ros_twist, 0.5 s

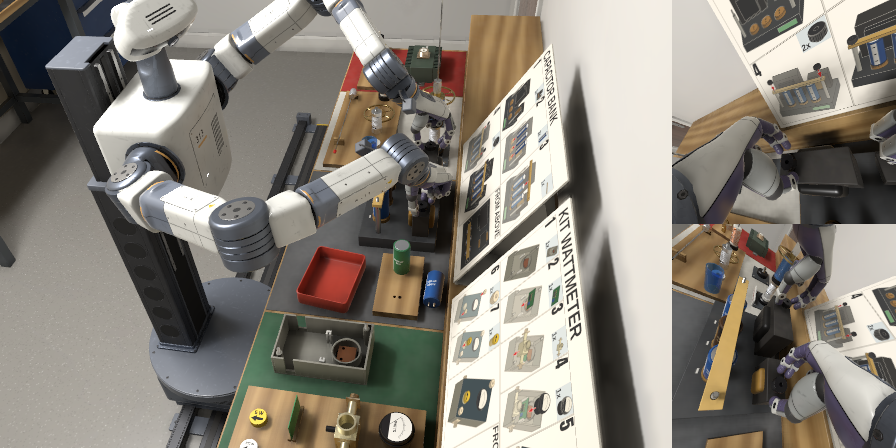R 615 -65 112, 0 -1 -100, 43 91 -1, 36, tips 15 21 124, 24 71 125, 6 72 126, -10 39 64, -22 39 59. L 620 104 146, 0 -1 -100, -91 -42 1, 35, tips 15 -22 124, 24 -72 125, 6 -72 125, -10 -40 65, -22 -40 59. Base. Camera 673 -1025 986, -18 70 -69, 98 19 -7

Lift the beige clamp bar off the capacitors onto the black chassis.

right_twist: {linear: {x: -0.040, y: -0.002, z: 0.094}, angular: {x: 0.09, y: 0.07, z: -0.47}}
right_gripper: {position: 0.036}
right_thumb: {thumb_x: 0.000, thumb_y: 0.000, thumb_z: 0.000}
right_index: {index_x: 0.000, index_y: 0.000, index_z: 0.000}
right_middle: {middle_x: 0.000, middle_y: 0.000, middle_z: 0.000}
right_ring: {ring_x: 0.000, ring_y: 0.002, ring_z: 0.001}
right_little: {little_x: 0.000, little_y: 0.000, little_z: 0.000}
left_twist: {linear: {x: -0.127, y: 0.005, z: 0.036}, angular: {x: -0.07, y: -0.03, z: -0.57}}
left_gripper: {position: 0.035}
left_thumb: {thumb_x: 0.000, thumb_y: 0.000, thumb_z: 0.000}
left_index: {index_x: 0.000, index_y: 0.000, index_z: 0.000}
left_middle: {middle_x: 0.000, middle_y: 0.000, middle_z: 0.000}
left_ring: {ring_x: 0.000, ring_y: 0.000, ring_z: 0.000}
left_little: {little_x: 0.000, little_y: 0.000, little_z: 0.000}
cmd_vel: {linear: {x: 0.000, y: 0.000}, angular: {z: 0.000}}
